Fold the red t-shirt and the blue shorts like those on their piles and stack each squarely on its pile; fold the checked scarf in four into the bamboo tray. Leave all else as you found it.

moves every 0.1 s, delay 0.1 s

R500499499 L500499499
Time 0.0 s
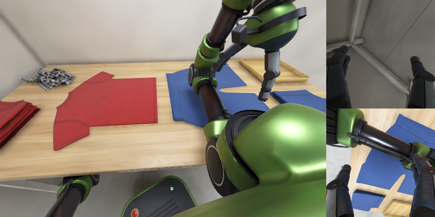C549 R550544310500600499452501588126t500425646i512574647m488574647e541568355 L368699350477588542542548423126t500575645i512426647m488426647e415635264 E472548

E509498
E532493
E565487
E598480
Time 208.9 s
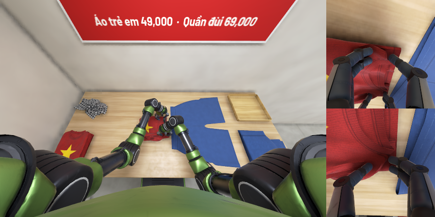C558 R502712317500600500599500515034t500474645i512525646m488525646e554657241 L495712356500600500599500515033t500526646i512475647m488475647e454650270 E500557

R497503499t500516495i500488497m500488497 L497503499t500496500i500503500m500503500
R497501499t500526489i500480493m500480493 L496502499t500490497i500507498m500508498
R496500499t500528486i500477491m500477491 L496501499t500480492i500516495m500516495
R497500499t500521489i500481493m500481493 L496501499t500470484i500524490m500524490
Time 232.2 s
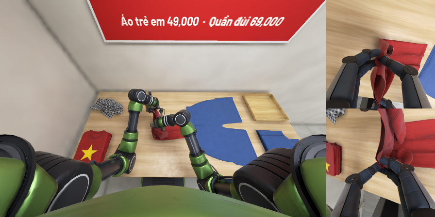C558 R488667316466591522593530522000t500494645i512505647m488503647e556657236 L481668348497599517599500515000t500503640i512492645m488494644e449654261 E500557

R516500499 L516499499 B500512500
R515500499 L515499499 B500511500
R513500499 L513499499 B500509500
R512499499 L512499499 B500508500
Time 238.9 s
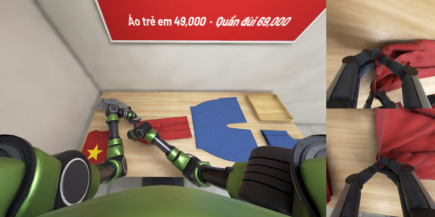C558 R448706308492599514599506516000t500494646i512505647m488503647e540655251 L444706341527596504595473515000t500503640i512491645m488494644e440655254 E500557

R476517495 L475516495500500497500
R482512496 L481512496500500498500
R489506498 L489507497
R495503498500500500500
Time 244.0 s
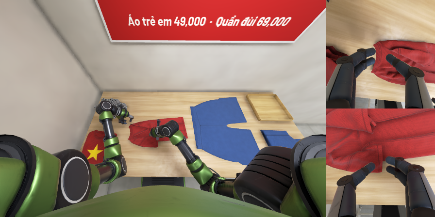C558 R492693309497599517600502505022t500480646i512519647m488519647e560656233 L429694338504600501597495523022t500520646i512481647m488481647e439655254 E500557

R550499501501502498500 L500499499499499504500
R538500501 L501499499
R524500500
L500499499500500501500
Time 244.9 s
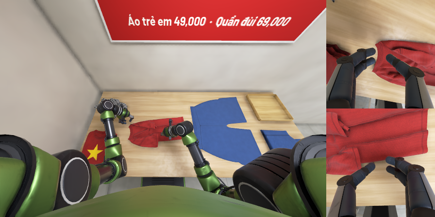C558 R509693310499598517600500503022t500480646i512519647m488519647e562655224 L429694338500600500597500524022t500520646i512481647m488481647e439655254 E500557

R507500500 L513500497500494500500
R512500501 L524500495500490500500
R518500501 L533501493501486500500
R525499503 L543502491501483500500
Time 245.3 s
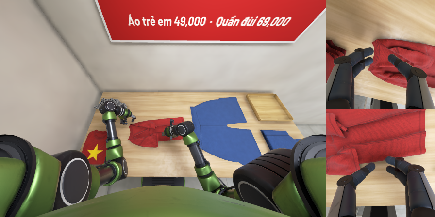C558 R512693310499598517600500503022t500480646i512519647m488519647e562655223 L433694337500600500595500531031t500525646i512477647m488477647e440656251 E500557

R532499503500501499500 L550504490501480500500
R537500505 L555505489500478500500
R541500505 L557507489500477499500
R546500506 L559510489501478499500
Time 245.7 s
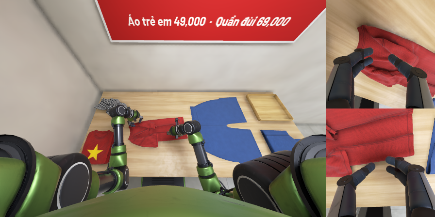C558 R521693312499598517600500502022t500480646i512519647m488519647e560655221 L449695335499600500586501551031t500525646i512476647m488476647e444657243 E500557

R549500506 L559513489501480499500
R550500506 L557515489501482499500
R548500505 L552515491501484499500
R541500504 L542514492501487499500
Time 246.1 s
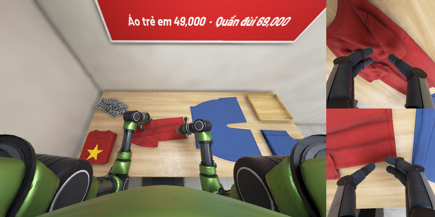C558 R536693314499598517600501502022t500480646i512519647m488519647e555655220 L467700332499600500573501569032t500525646i512476647m488476647e444657236 E500557

R532499503 L532511494501491500500
R520499502 L520507496501494500500
hold
hold
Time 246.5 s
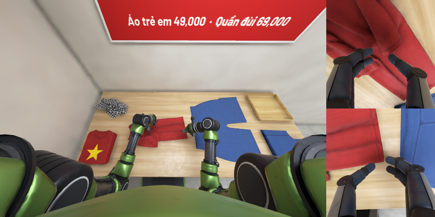C558 R546693315499598517600501502022t500480646i512519647m488519647e552655223 L477703330499600500565500576032t500525646i512476647m488476647e443657234 E500557

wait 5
L499500499
hold
hold
L499500499
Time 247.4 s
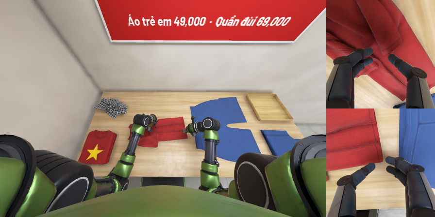C558 R547693316500599517600500502022t500480646i512519647m488519647e552655223 L477704330499600500565500576032t500525646i512476647m488476647e443657234 E500557

L499500500500498500500
L498502501500497499500
L498503502500495499500
L498506503500494499500
L499509503500493500500
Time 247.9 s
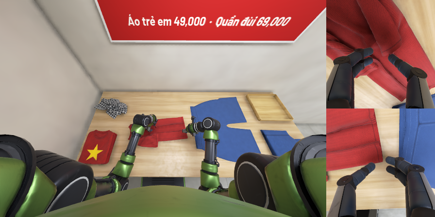C558 R547693316500599517600500502022t500480646i512519647m488519647e552655223 L477704331500600500563500578032t500525646i512476647m488476647e443657234 E500557

L499512502500494500500
L499514500500495500500
L499515500500496500500
L500516499
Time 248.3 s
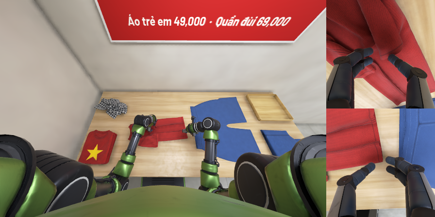C558 R547693316500599517600500502022t500480646i512519647m488519647e552655223 L476708332500600500557500582032t500525646i512476647m488476647e443657234 E500557

L500515499
L500512499t500499500
L500507500t500494498i500504499m500504499
L501503501t500496500i500503500m500503500
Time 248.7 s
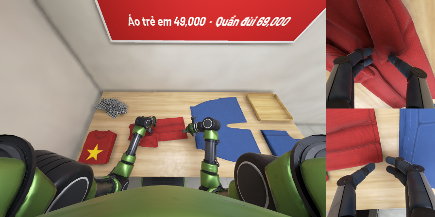C558 R547693316500599517600500502022t500480646i512519647m488519647e552655223 L476713332500600500555500583031t500525646i512476647m488476647e443657234 E500557

L501501502t500491497i500507498m500507498
Lt500481492i500515495m500515495
L501500502t500471485i500524490m500524490
L502500502t500475487i500521492m500521492
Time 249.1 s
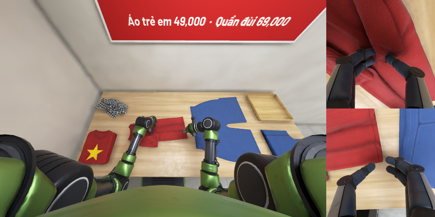C558 R547693316500599517600500502022t500480646i512519647m488519647e552655223 L477714332500600500555500583015t500515643i512483645m488483645e443657235 E500557

Lt500484492i500515494m500515494
L502499501
L502499501i500515494m500515494
L502500502t500484492i500516494
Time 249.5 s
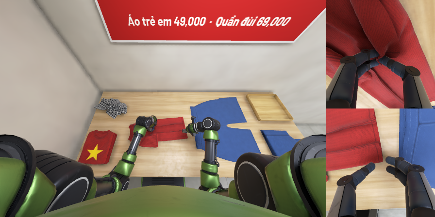C558 R547693316500598517600500502022t500480646i512519647m488519647e552655223 L477714333500600500555500583000t500504639i512491642m488492643e444657236 E500557

L502500502i500516493m500516493
L502500502t500483491i500516493
L502500502t500482490i500517492m500517492
hold
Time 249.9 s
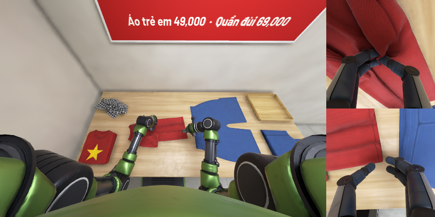C558 R547693316500599517600500502022t500480646i512519647m488519647e552655223 L478714334500600500555500583000t500504640i512492643m488492644e444657237 E500557

Li500518492
Lm500518491
Lt500482489
Lt500481489i500518491
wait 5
L499497499500501500500
L498495498500502500500
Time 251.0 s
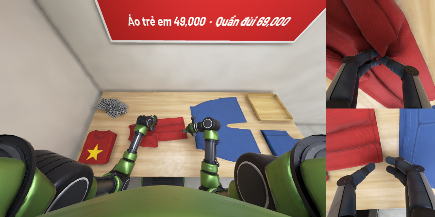C558 R547693316500598517600500502022t500480646i512519647m488519647e552655223 L478714335500600500555500583000t500504640i512492644m488492644e444657237 E500557

L497491496500503500500
L496488495500504500500
L495486494501505500500
L495485494501505500500
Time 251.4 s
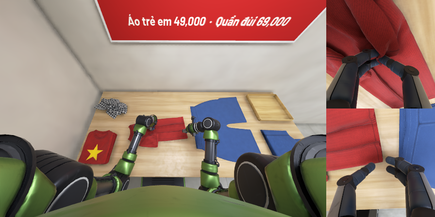C558 R547693315500599517600500502022t500480646i512519647m488519647e552655223 L478712334500600500558500582000t500504640i512492644m488492644e444657236 E500557

L496487494500505500500
L497490495500504500500
L498493497
hold
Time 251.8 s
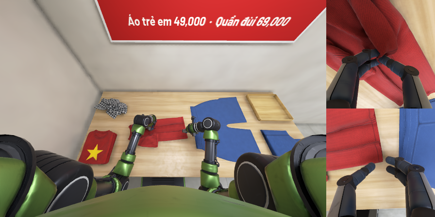C558 R547693316500598517600500502022t500480646i512519647m488519647e552655223 L476708332500600500562500579000t500504640i512492644m488492644e443657235 E500557

hold
hold
hold
hold
L498499496500503500500
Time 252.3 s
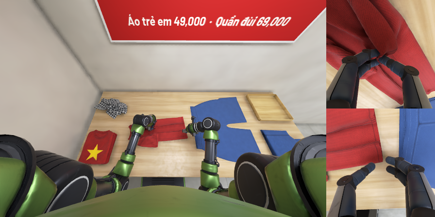C558 R547693316500598517600500502022t500480646i512519647m488519647e552655223 L476707332500600500563500578000t500504640i512492644m488492644e443657235 E500557

L496499493500506500500
L493498489500510500500
L491498485500514500500
L489499481500518500500
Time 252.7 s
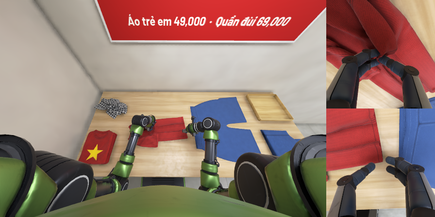C558 R547693315500599517600500502022t500480646i512519647m488519647e552655223 L475706330500600500568500573000t500504640i512492644m488492644e443657233 E500557

L487499479500521501500
L486499478500523500500
L485500478500524500500
L485502479500524500500
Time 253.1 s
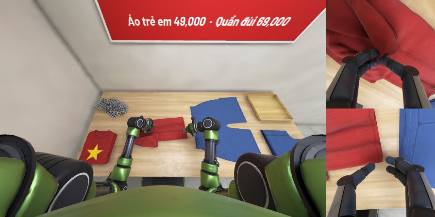C558 R547693316500599517600500502022t500480646i512519647m488519647e552655223 L471706324500600500583500556000t500504640i512492644m488492644e443656229 E500557

L486504481500524500500
L487505482500522500500
L488506484499520500500
L490506488499516500500
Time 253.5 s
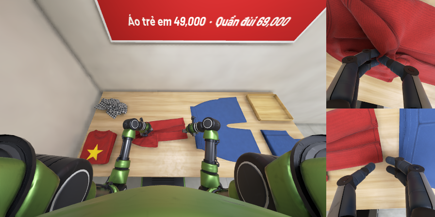C558 R547693316500599517600500502022t500480646i512519647m488519647e552655223 L466708318500600501594500533000t500504640i512492644m488492644e443656226 E500557

L493505491499512500500m500518491
L495503494500508500500
L498501497500504500500
L499500498
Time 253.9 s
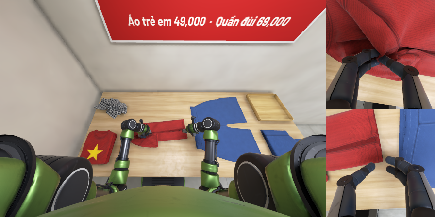C558 R547693316500598517600500502022t500480646i512519647m488519647e552655223 L464709315500600500598500520000t500504640i512492644m488492644e444656225 E500557

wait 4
L502500502
L505501506
L508502508
L509502509
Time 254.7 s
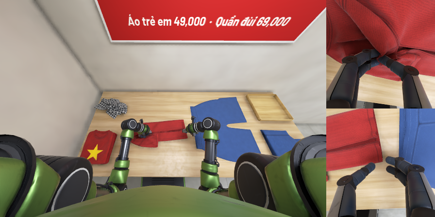C558 R547693316500598517600500502022t500480646i512519647m488519647e552655223 L464710316500600500598500520000t500504640i512492644m488492644e444656226 E500557

L509502509
L509502509
L507501507t500488494i500513495m500513495
Lt500503502i500500499m500499500
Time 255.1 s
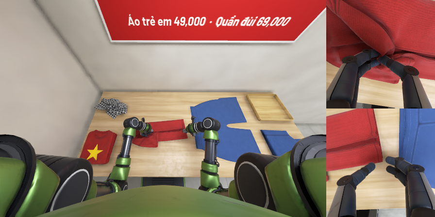C558 R547693316500599517600500502022t500480646i512519647m488519647e552655223 L467710319500600500598500520000t500504640i512492644m488492644e444656229 E500557

Lt500514505i500491502m500491502
L500500499t500516505i500489502m500489502
Lt500516504i500489502m500489502
Lt500506501i500495501m500495501
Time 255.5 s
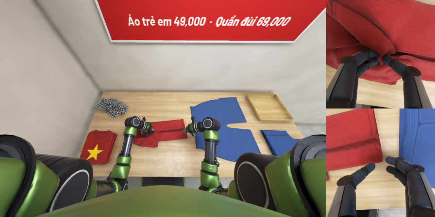C558 R547693316500599517600500502022t500480646i512519647m488519647e552655223 L468711320500600500598500520011t500514644i512486645m488486645e444656231 E500557

Lt500501500
Lt500501500i500498500m500498500
hold
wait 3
L500490498500501500500
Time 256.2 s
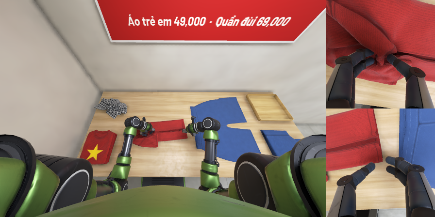C558 R547693316500599517600500502022t500480646i512519647m488519647e552655223 L468711320500600500598500520025t500522645i512479646m488479646e444656230 E500557

L501482497500503500500
L502475495500506500500
L504474493500509500500
L507478488500513500500
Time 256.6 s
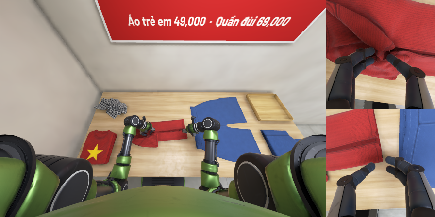C558 R547693316500599517600500502022t500480646i512519647m488519647e552655223 L469705319500600500599500516025t500522645i512479646m488479646e444656230 E500557

L510485483500517500500
L513491477500520500500
L515494473500522500500
L516497472500522500500
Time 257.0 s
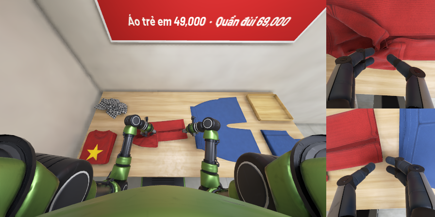C558 R547693316500599517600500502022t500480646i512519647m488519647e552655223 L472701314500600500600500498025t500522646i512479646m488479646e443656230 E500557

L517498472500523500500
L516501474500523500500
L515503475499523499500
L514506476499522499500
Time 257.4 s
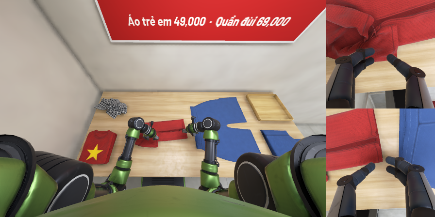C558 R547693316500598517600500502022t500480646i512519647m488519647e552655223 L477700305499600501596501472025t500522646i512479646m488479646e442656227 E500557

L514508477499522499500
L513510479500520500500
L511511482500518500500
L509510485500515500500
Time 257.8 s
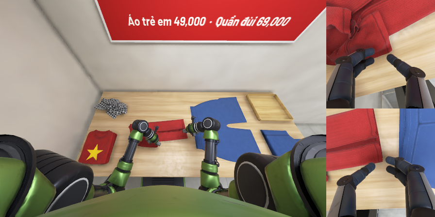C558 R547693316500598517600500502022t500480646i512519647m488519647e552655223 L482703299500600500587500451025t500522646i512479646m488479646e440656226 E500557

L506508489500511500500
L504505493500507500500
hold
hold
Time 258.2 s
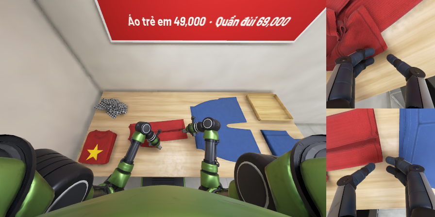C558 R547693316500598517600500502022t500480646i512519647m488519647e552655223 L484706296500600500581500441025t500522646i512479646m488479646e439656225 E500557

hold
L500505499500498500500
L499511500500496500500t500496498i500503499m500503499
L499515500500495500500t500499500i500501500m500501500
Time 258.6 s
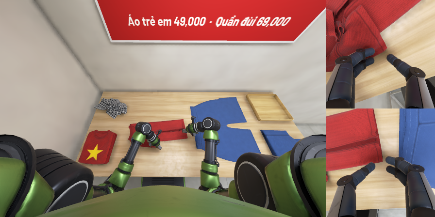C558 R547693316500598517600500502022t500480646i512519647m488519647e552655223 L484707295500600500581500441025t500522645i512479646m488479646e439656225 E500557

L499516500500494500500t500495498i500504499m500504499
L499517500500494499500t500490497i500507498m500507498
L499516501500494499500t500486495i500510497m500511497
L499512500t500504502i500498501m500498501
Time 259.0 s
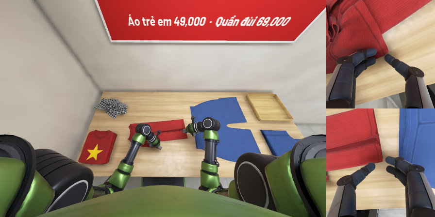C558 R547693316500598517600500502022t500480646i512519647m488519647e552655223 L484712296500600500584500446013t500515643i512484645m488484645e439655224 E500557

L500506500500497500500
hold
Lm500496501
hold
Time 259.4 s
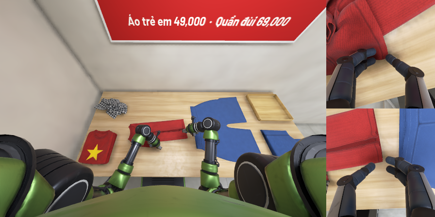C558 R547693316500598517600500502022t500480646i512519647m488519647e552655223 L484714296500600500586500449021t500520645i512482646m488482646e439655224 E500557

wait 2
L499500499t500496498i500502499m500503499
L499501499t500487495i500509497m500509497
L499502499t500480492i500515495m500515495
L500503499t500481491i500515494m500515494
L500503499t500489496i500510497m500510497
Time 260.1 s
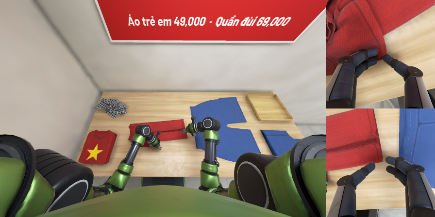C558 R547693316500598517600500502022t500480646i512519647m488519647e552655223 L483715296500600500586500449005t500510642i512488644m488488644e439655224 E500557

L500503500t500499501i500502500m500502500
L500503500t500504504i500498502m500498502
L500503500t500505504i500497502m500497502
L500503499t500505503i500497502m500497502
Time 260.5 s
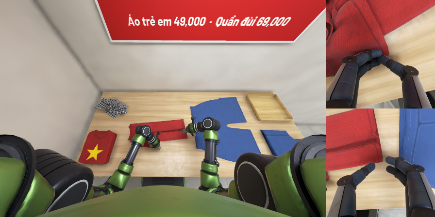C558 R547693316500598517600500502022t500480646i512519647m488519647e552655223 L483716296500600500586500449000t500503640i512494643m488494643e439655224 E500557

L500503499t500505503i500497503m500497502
Lt500505503i500496503
R499500500 L500502499t500506503m500496503
Li500495502m500496502
Lt500507502i500494502m500494502
L500502499t500509503i500492503m500492502
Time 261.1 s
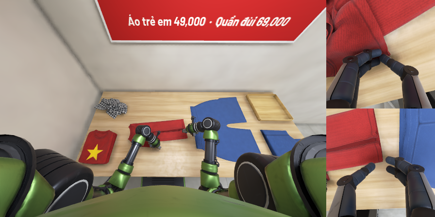C558 R546693316500598517600500502022t500480646i512519647m488519647e552655223 L484716296500600500586500449000t500507643i512493644m488493644e439655224 E500557

Lt500510503i500492503
Lt500510503i500491503m500491503
L499502499t500511503i500490503m500492503
Lt500508503i500491503m500494503
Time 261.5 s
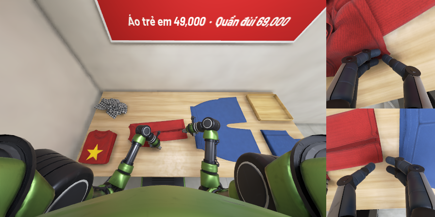C558 R546693316500598517600500502022t500480646i512519647m488519647e552655223 L484716296500600500586500449004t500511644i512491645m488489645e439655224 E500557

Lm500493503
Lt500499500i500499501m500499501
L500502499t500487495i500509497m500509497
Lt500477487i500518492m500518492
Lt500478487i500518492m500518491
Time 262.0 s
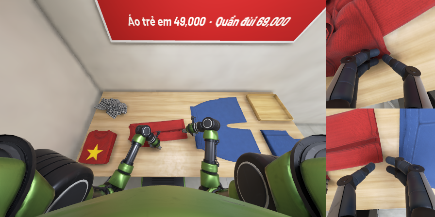C558 R546693316500598517600500502022t500480646i512519647m488519647e552655223 L483715296500600500586500449003t500510643i512490645m488490645e439655224 E500557

Lt500483490i500515493m500515493
L500500499t500487494i500512495m500512495
L500501499t500489494i500511495m500511495
L500502499t500490495i500510496m500510496
Lt500493497i500508497m500508497
Lt500496499i500505499m500505499
Lt500498499i500503499m500503499
